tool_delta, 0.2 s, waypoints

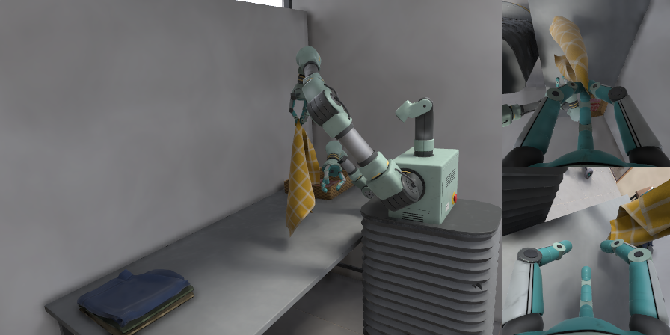R 317 501 1585, -27 55 -80, -96 -21 18, 50, tips 0 -33 147, 28 17 147, -28 16 147. L 179 175 1454, -16 96 22, -98 -17 3, 0, tips 0 7 148, 4 -8 147, -5 -5 147. Base. Camera 1492, -2 24 97, 100 8 0

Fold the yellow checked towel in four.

R490507501499506509500t500500500i500500500m500501500 L505493499501503513554t500464472i462527457m538525457 B500500500
